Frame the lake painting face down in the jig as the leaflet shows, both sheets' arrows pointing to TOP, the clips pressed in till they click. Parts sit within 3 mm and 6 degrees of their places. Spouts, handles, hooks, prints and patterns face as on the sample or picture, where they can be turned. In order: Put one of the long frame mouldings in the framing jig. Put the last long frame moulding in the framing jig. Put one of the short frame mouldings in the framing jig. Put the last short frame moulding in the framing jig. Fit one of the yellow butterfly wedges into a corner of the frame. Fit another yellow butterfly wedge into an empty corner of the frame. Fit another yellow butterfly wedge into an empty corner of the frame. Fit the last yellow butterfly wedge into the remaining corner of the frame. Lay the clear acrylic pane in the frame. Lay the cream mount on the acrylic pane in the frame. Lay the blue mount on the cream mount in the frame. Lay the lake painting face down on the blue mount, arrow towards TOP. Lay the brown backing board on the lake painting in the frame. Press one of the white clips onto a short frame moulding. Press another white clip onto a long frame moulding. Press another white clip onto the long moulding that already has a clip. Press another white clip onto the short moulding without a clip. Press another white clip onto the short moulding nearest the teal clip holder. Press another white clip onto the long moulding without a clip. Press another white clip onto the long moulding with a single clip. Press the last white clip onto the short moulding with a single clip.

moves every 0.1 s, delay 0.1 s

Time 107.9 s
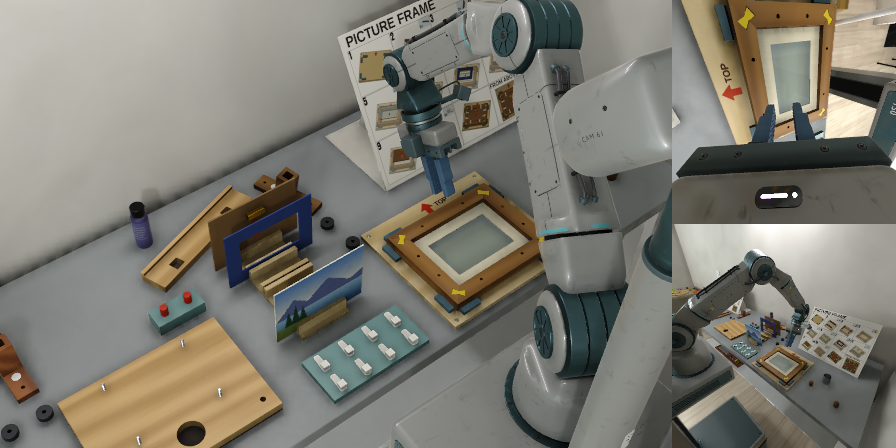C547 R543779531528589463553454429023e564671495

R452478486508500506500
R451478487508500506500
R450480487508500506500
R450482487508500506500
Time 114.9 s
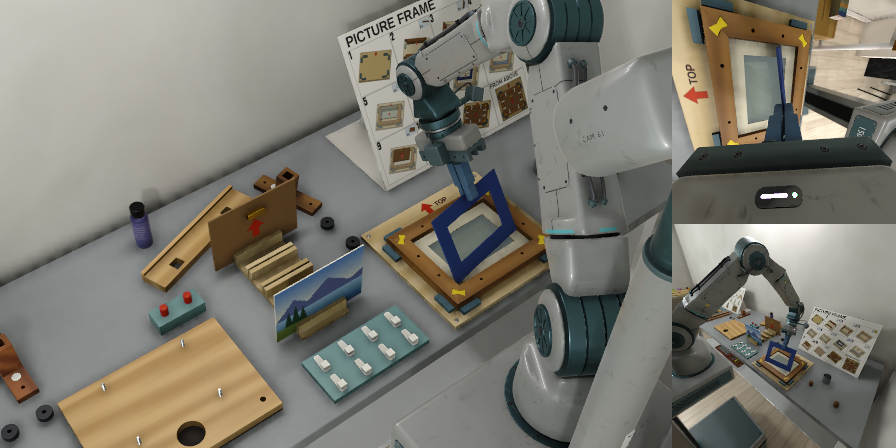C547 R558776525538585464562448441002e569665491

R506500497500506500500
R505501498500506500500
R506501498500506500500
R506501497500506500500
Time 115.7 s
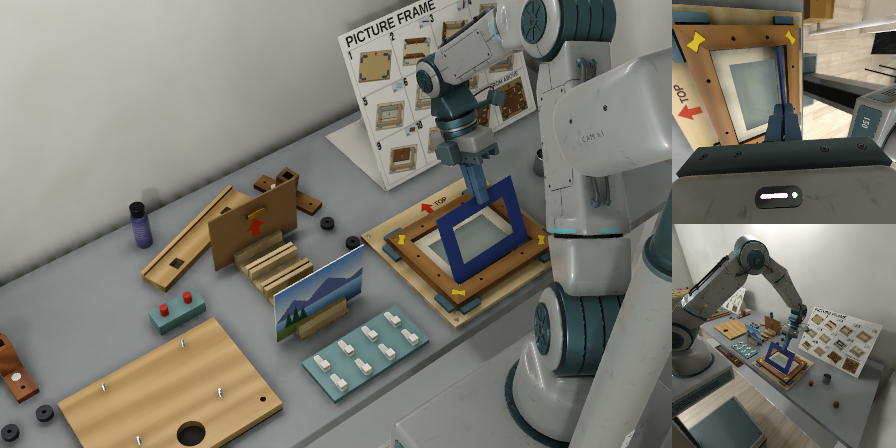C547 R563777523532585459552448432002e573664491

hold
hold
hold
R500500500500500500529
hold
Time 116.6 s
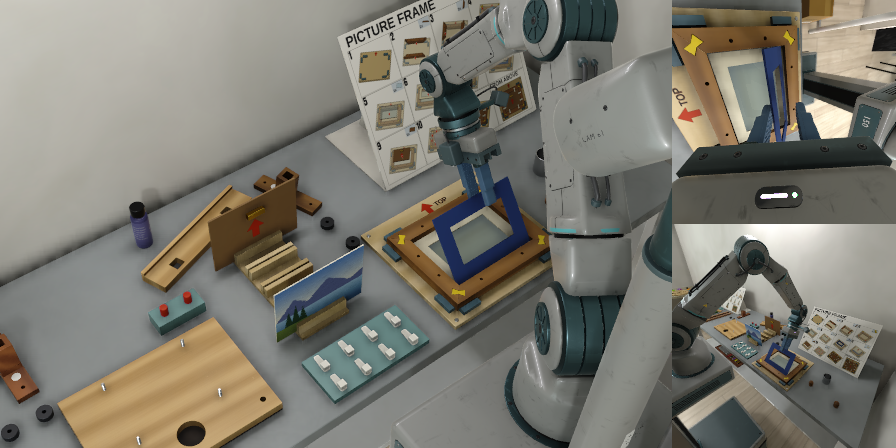C547 R563777523531585459552448432031e573664491

R491518513
R490523515
R491525513
R492525510
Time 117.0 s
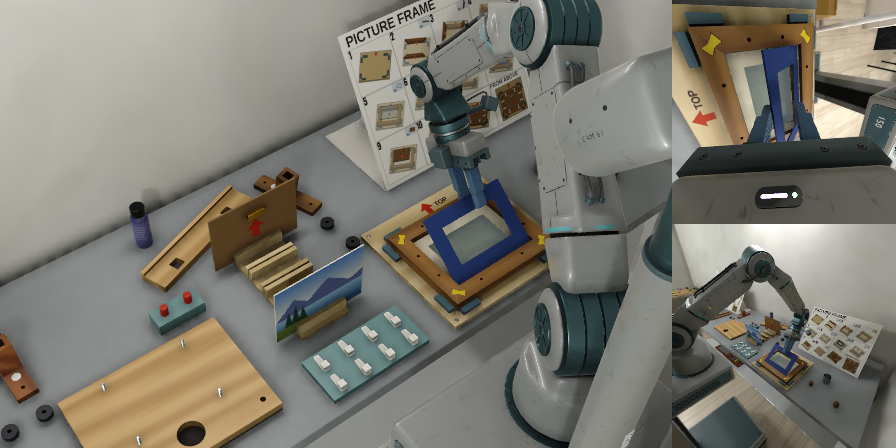C547 R559785528532585458550447432031e570673497

R493522508
R495519507
R496514506
R497507504
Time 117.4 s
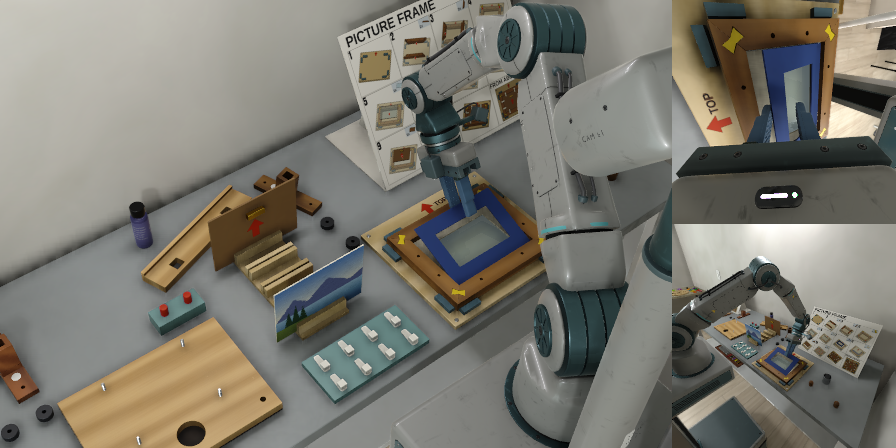C547 R557793531532585458550447432031e568680501

R497501504
R497499504
R497499504
R497500505
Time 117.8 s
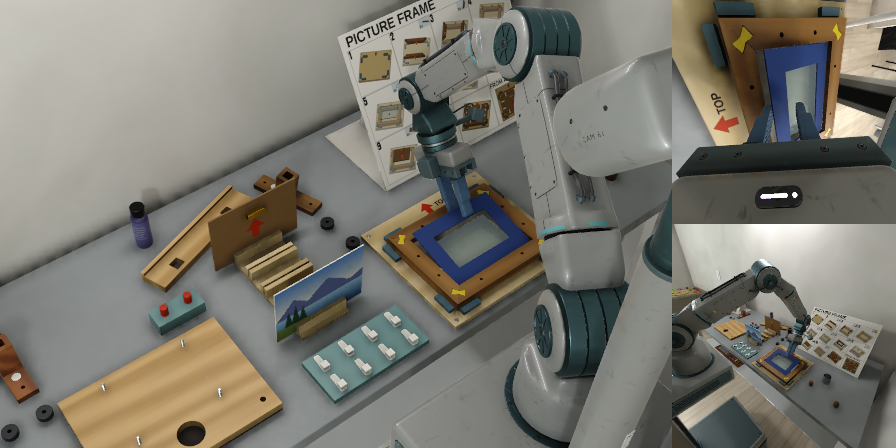C547 R556794533532585458550447432031e567681502

R497495505
R497487504
R497479503
R498476501
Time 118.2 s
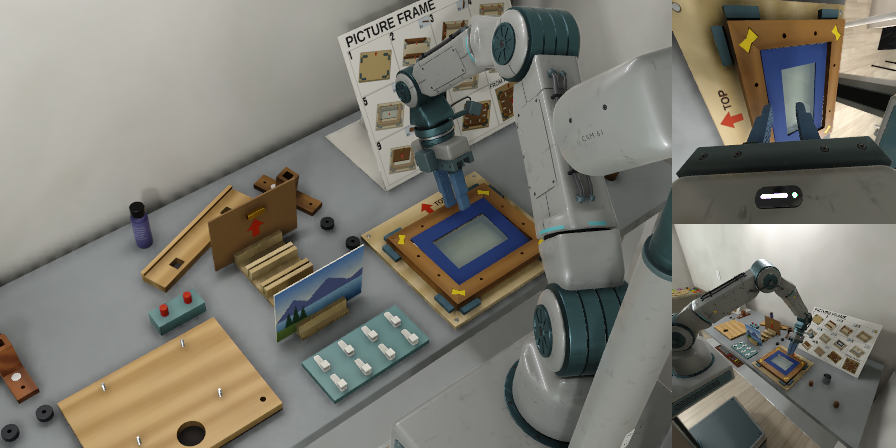C547 R555789534532585458550447431031e567680501

R499480501
hold
hold
hold
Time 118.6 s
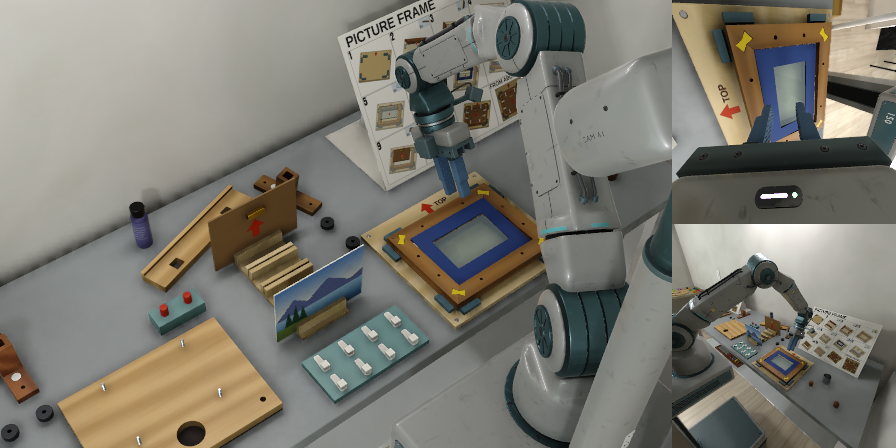C547 R554784535532585458551448431031e567677499

hold
R499502498502500502507
R498505497505500504500
R497508495509500507500
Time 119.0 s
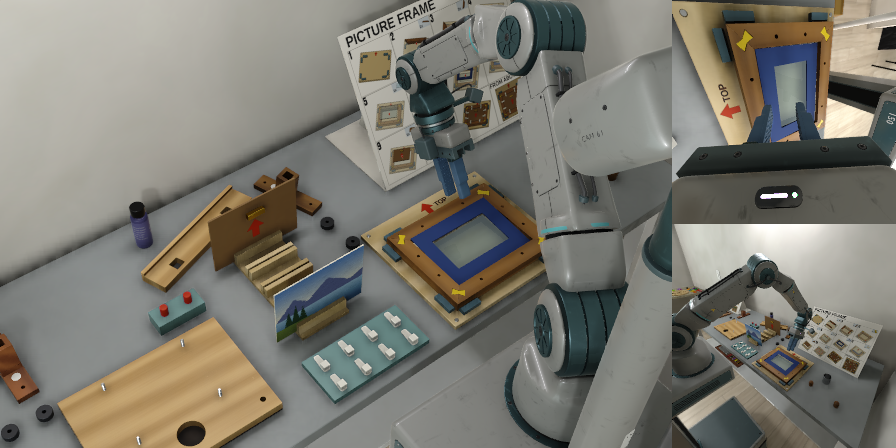C547 R554785534530587461552451430038e568675499

R495511494512500509500
R494512493514500510500
R494513493515500511500
R494513493515499511500
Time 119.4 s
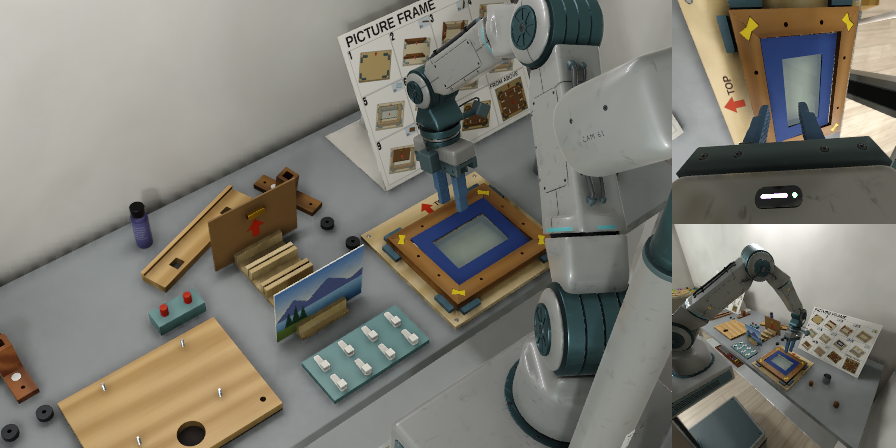C547 R552790532518596477557471423038e572668494

R494512493514499511500
R494510493512500510500
R495509495510500508500
R496508496509500506500
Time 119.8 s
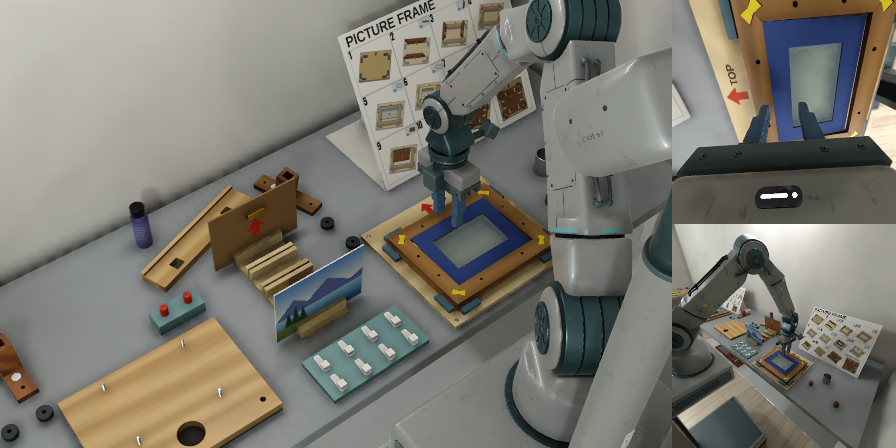C547 R550794529505600494560493420038e574663490

R497506497507500505500
R499503498
hold
hold
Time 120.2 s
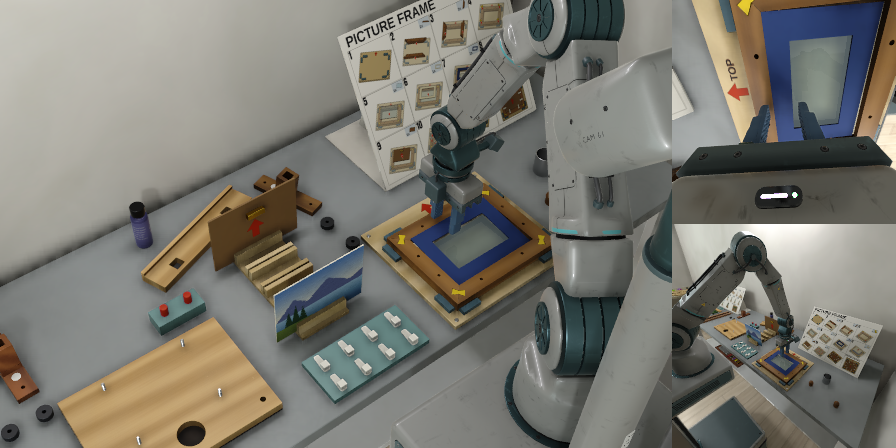C547 R549796528500600501560500420038e574662489

hold
hold
R500504499
R500508499
R502508497
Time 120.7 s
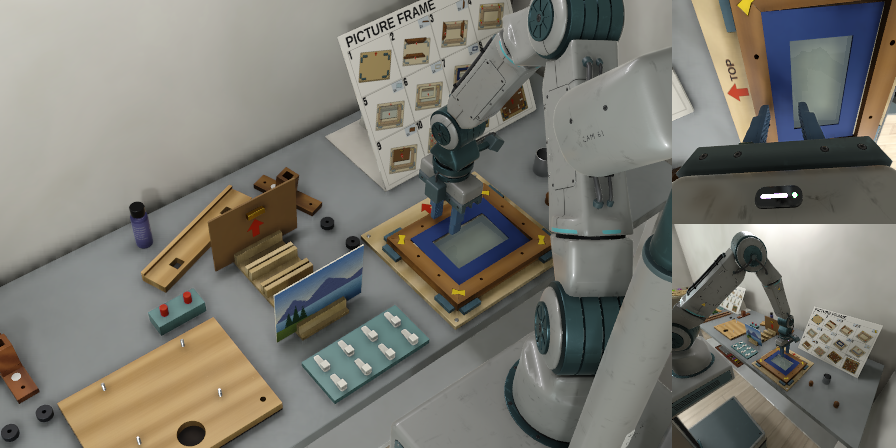C547 R549797528500600501560500420038e574663490

R503504497
R502500497
R500498500
R499494501
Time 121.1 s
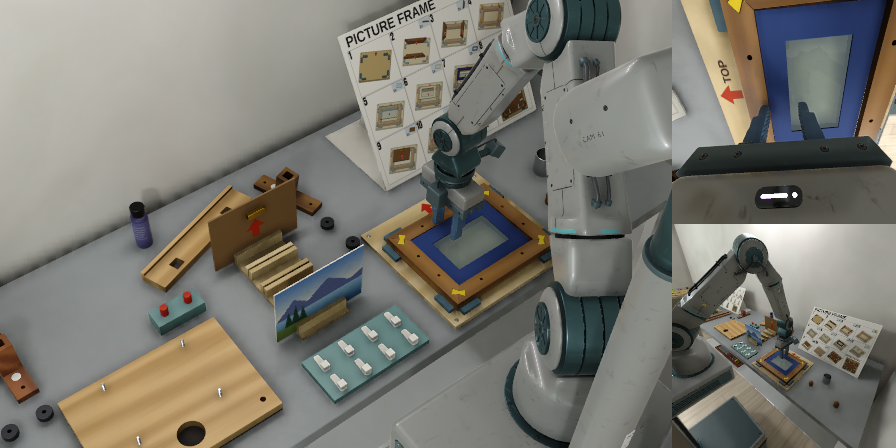C547 R550798527501600501560500420038e574663490

R499490501
hold
R500497500
hold
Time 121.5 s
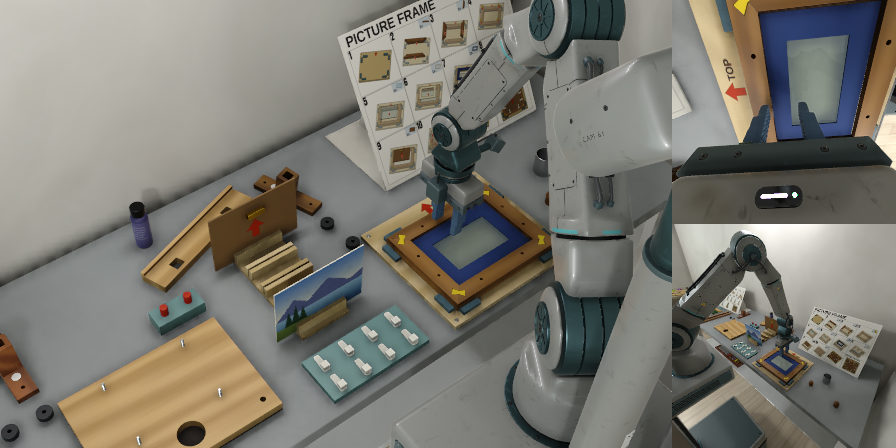C547 R549796527500600501560500420038e575661489

hold
hold
R497490498500500500485
R493479494
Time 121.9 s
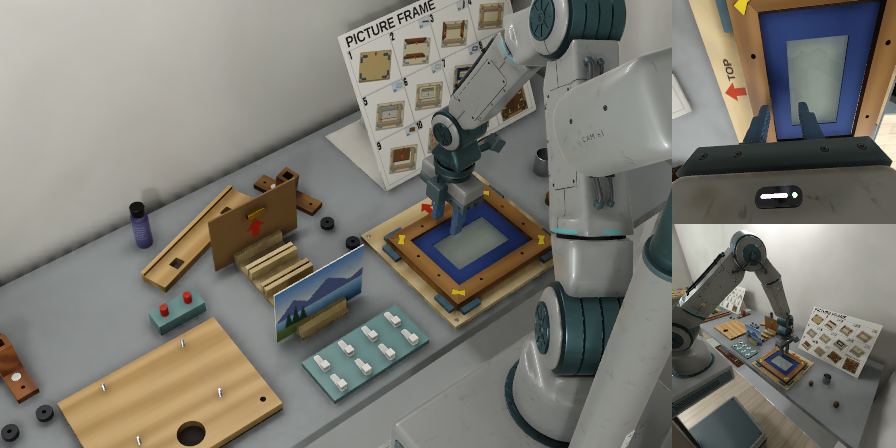C547 R549795527501600500560500420033e575661488

R483470485
R473468476
R466466472
R464466470
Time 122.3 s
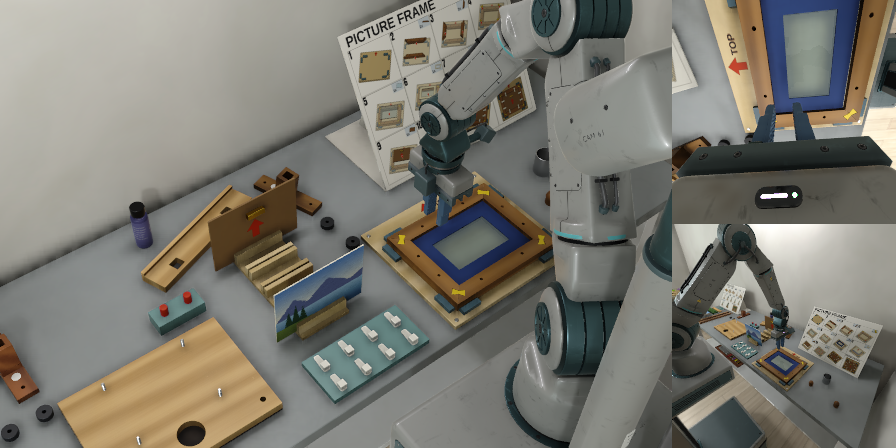C547 R540782519500600501560500420023e571652478

R463467469
R462469468
R461471467
R460475466
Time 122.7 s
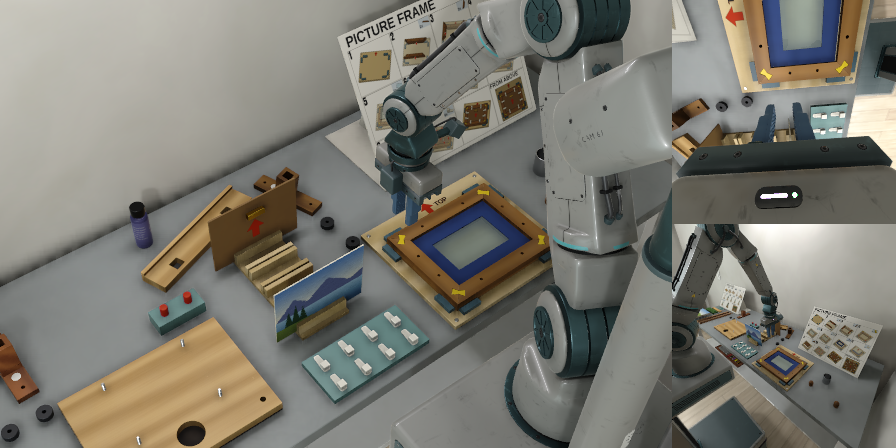C547 R524769507500600501560500420023e566644466

R459479466
R458482465
R458485465
R460488467
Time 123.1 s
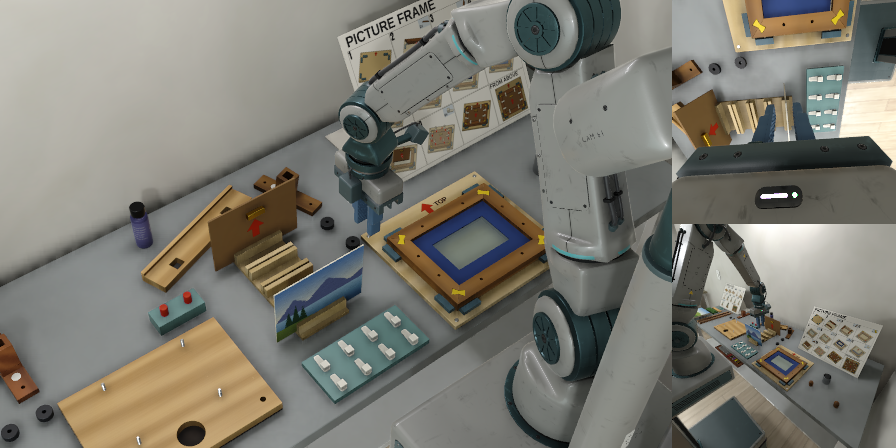C547 R507762493500600501560500420023e560641457

R468491473
R476493481
R487496490
hold
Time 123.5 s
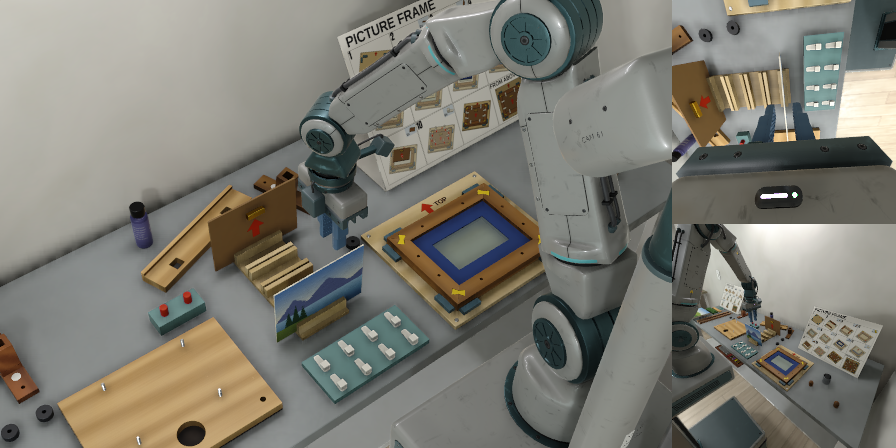C547 R497759484500600501560500420023e556641455

hold
hold
hold
R499510499500500501500
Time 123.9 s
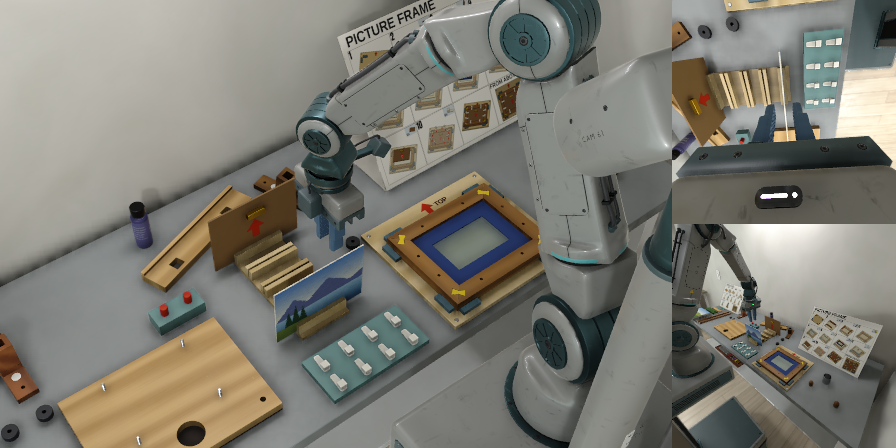C547 R497759484500600500560500420023e556641455

R497520499501500501500
R496531498501500501500
R495535498502500501500
R498533499501500501500
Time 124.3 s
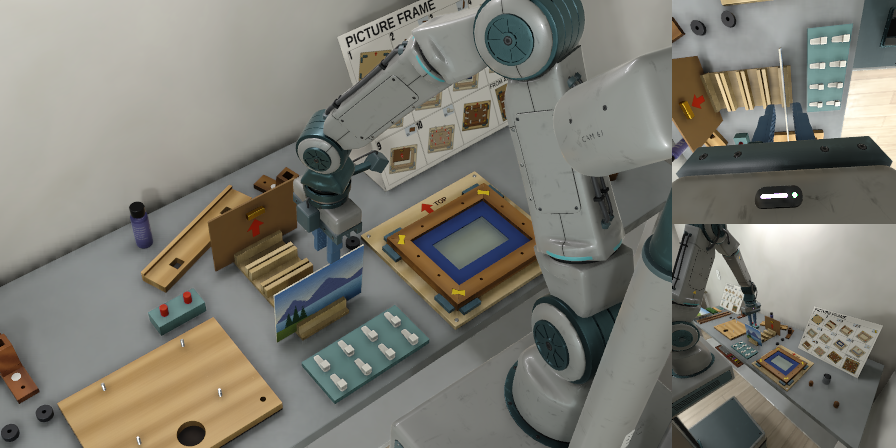C547 R496769484499600502560502420023e551644460

R499525499
R500513500
hold
R500500500
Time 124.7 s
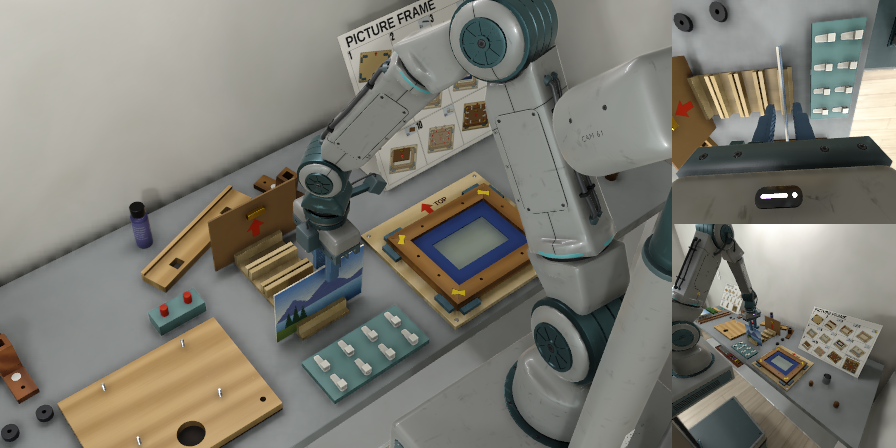C547 R495776483498600502560503420023e547647462

hold
hold
R500500500500500500478
hold
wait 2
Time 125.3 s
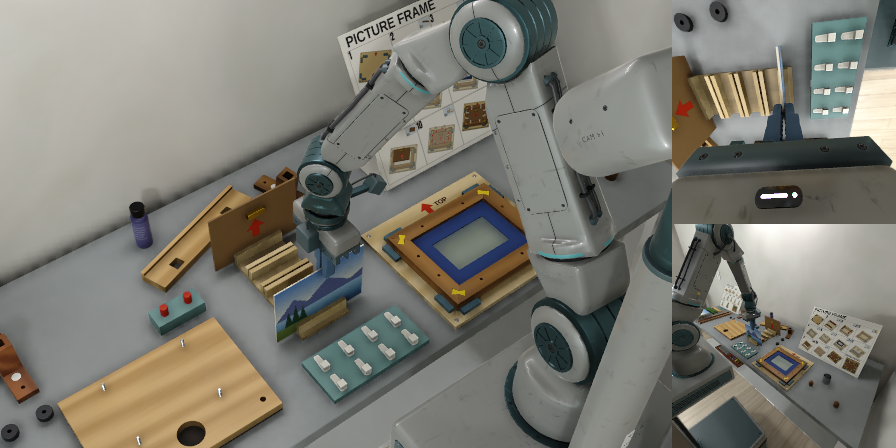C547 R495776483498600502560503420002e547647462

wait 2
R501489501
R503477502
R511465508
R521462515
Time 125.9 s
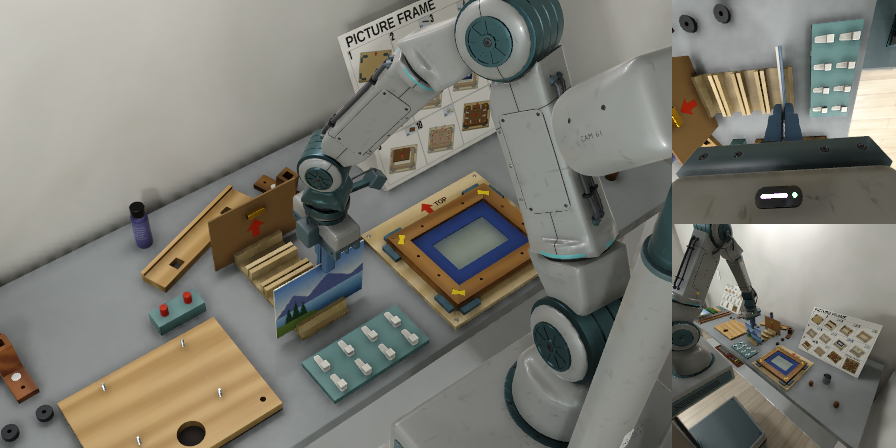C547 R496770484498600502560503420002e552644459

R533470525
R542482531
R547493535
R547496536
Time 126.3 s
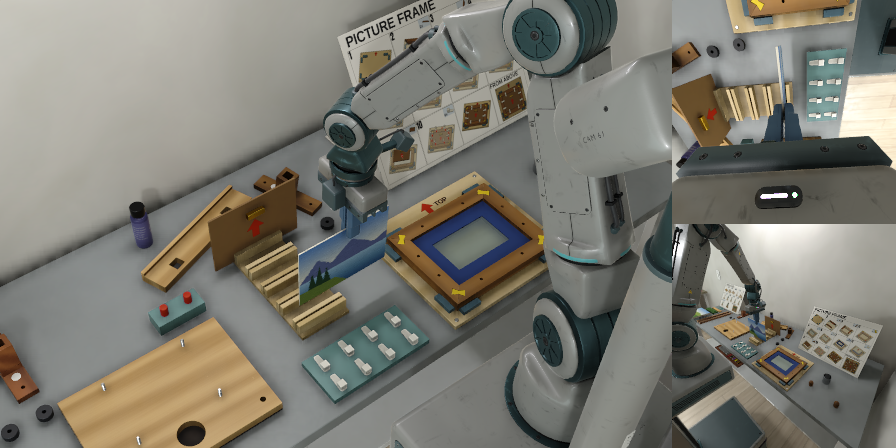C547 R510760494498600502560503420003e564639456

R547498536
R547498535500501500500
R544498532499507499500
R538497528499515498500
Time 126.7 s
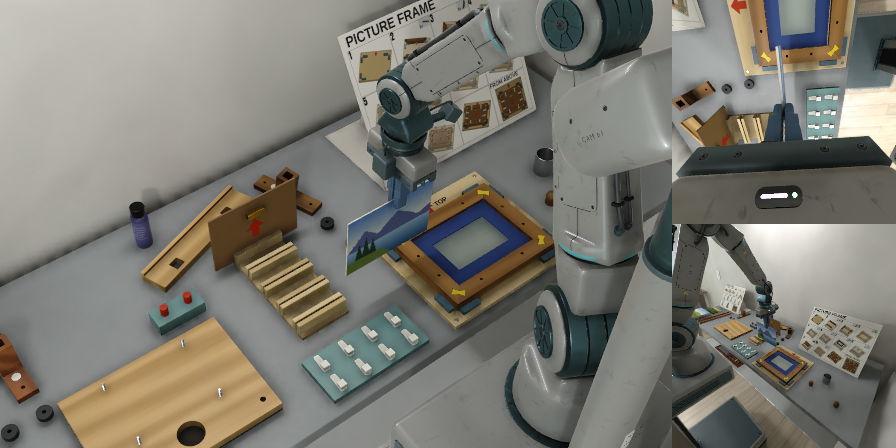C547 R529759508498600502559503419003e572639458

R525497518498523496500
R514497509497529495500
R507497503497531494500
R505496503498532493500
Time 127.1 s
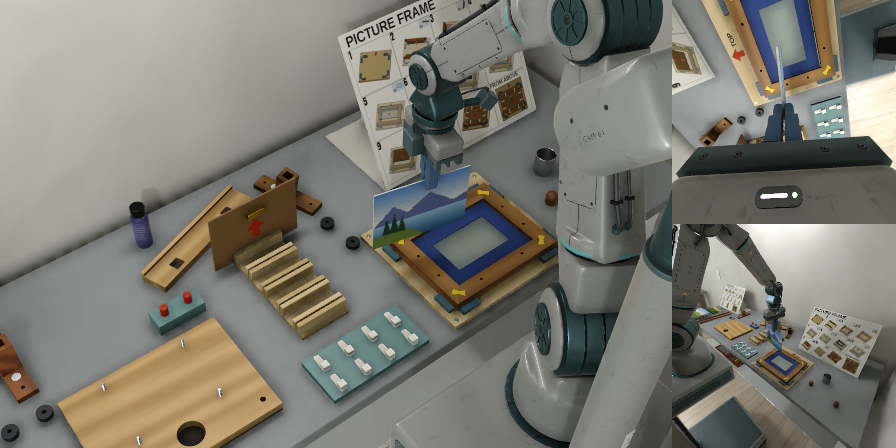C547 R538758515503600498530497405003e571640460

R505496502498532493500
R506496503498532493500
R506498502499531493500
R506499503500531492500
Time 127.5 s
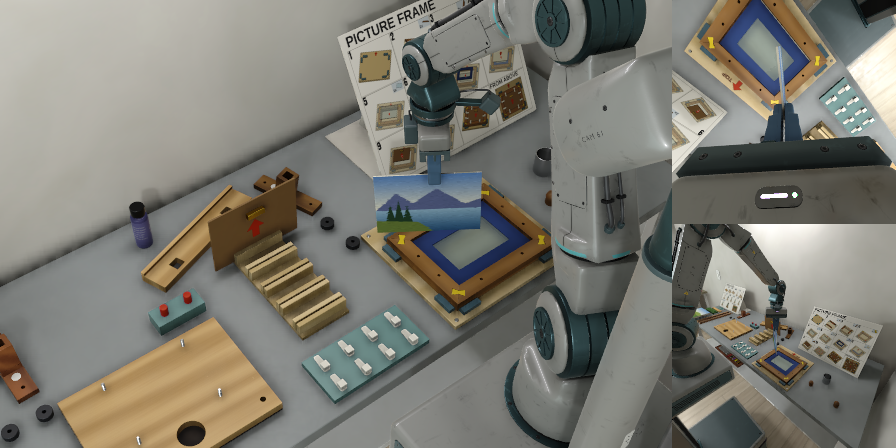C547 R541756516511599492485494401003e568641461

R506500502501531491500
R506501503501532491500
R506503503502532491500
R506504503502531491500
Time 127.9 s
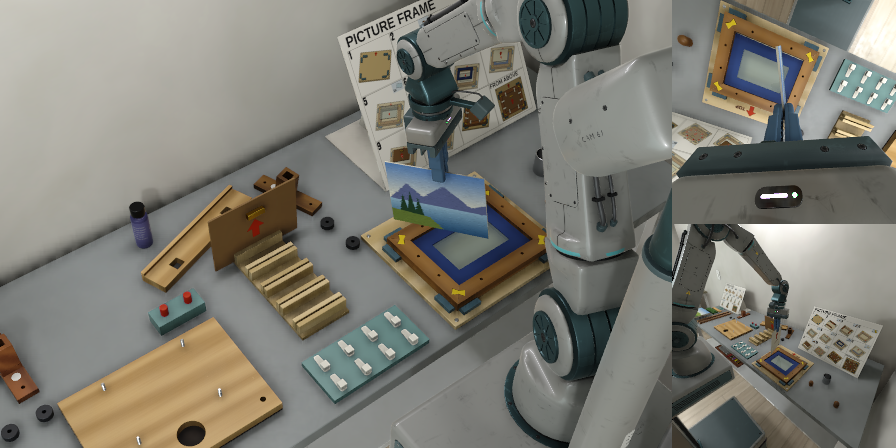C547 R543756517518598487444499417003e564643464

R506506502502531490500
R506506502503531490500e492508510
R506507503504530489500
R506508503505530489500
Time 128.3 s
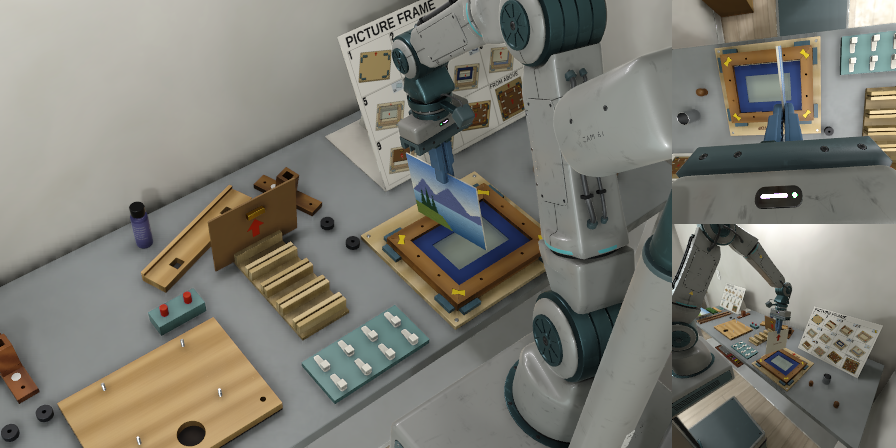C547 R545759518524595481416511448003e560646468

R506510503505530488500
R506512502505530488500
R506513503506529488500
R506513502506529487500
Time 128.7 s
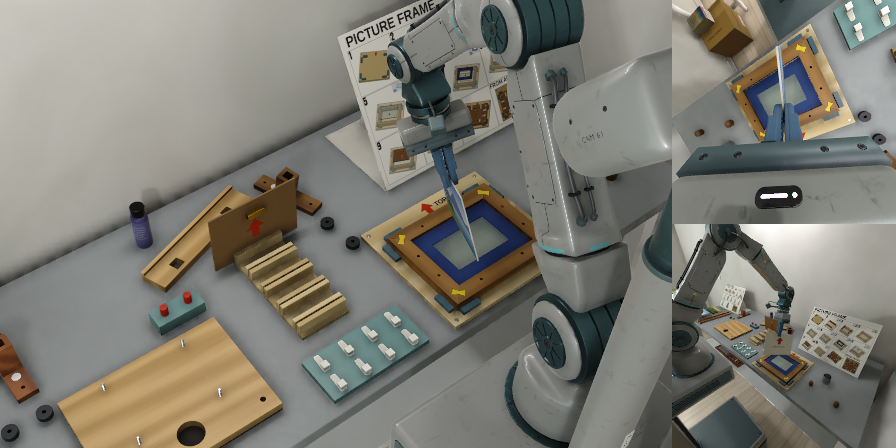C547 R548763519531592476405529487003e554651472

R506513502507529486500
R506514503507529486500
R506514503508528486500
R505513503508526487500
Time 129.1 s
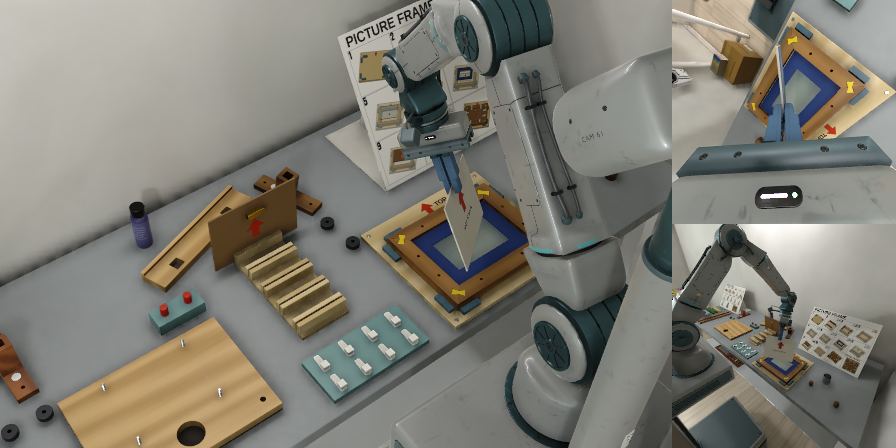C547 R550768520538588471415545527003e547657476

R504510502507520489500
R503507502505515492500
R502503501
R501501500501503499500
